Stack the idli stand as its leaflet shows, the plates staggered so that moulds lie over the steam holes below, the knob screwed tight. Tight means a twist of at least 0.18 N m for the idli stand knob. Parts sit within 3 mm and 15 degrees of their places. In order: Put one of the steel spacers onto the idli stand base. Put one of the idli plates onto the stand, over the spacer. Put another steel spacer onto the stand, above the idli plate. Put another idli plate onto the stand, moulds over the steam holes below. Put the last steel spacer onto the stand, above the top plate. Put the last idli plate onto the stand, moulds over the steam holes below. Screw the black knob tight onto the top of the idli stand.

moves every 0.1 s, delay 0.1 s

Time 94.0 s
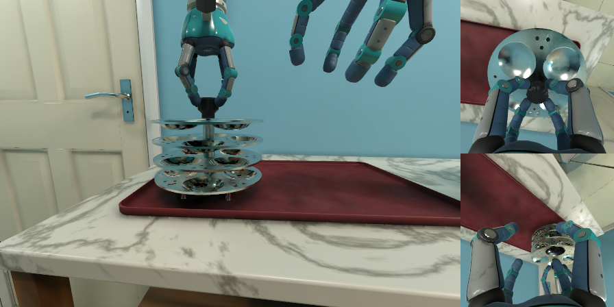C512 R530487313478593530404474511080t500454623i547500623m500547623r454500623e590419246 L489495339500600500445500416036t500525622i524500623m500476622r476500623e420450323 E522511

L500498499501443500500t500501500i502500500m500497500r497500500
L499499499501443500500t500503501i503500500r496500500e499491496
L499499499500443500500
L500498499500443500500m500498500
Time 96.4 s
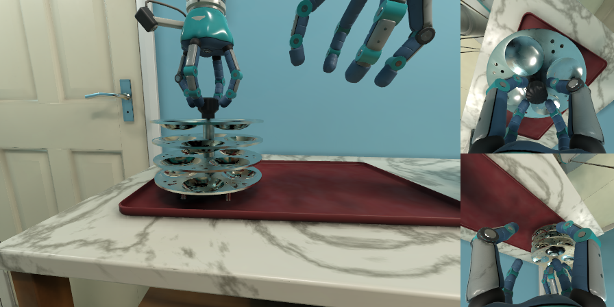C512 R530487313478593530404474511080t500454623i547500623m500547623r454500623e590419246 L489496339500600500404500527042t500528623i528500623m500472623r472500623e425426310 E522511

L500499499500488500500
hold
hold
L500498499500500500500t500497500i497500500m500503500r504500500
Lt500496500i496500500
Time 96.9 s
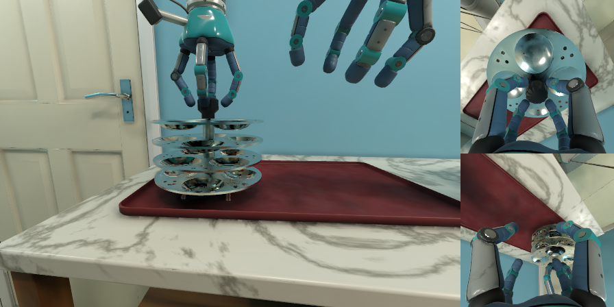C512 R530488313478593530404474511080t500454623i547500623m500547623r454500623e590419246 L489495339500600500400500507042t500528623i528500623m500472623r472500623e427424308 E522511

L500499499t500496500i496500500m500504500r504500500
Lt500496500i496500500m500504500r505500500
L500499499500501500500t500496500i496500500
L500499499t500496500i496500500m500504500r505500500
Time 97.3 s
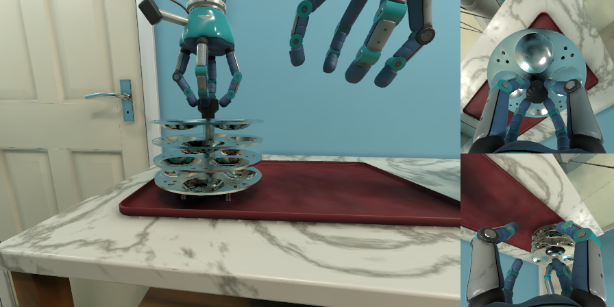C512 R530488313478593530404474511080t500454623i547500623m500547623r454500623e590419246 L489495339500600500400500507034t500523623i524500623m500476623r477500623e427424308 E522511

Lt500501500i501500500m500504501r499500500
Li501500500m500501501r499500500
Lt500486494i481500491m500517492r519500491
Lt500473485i465500478m500533478r536500477
Lt500466476i457500464m500541464r543500463
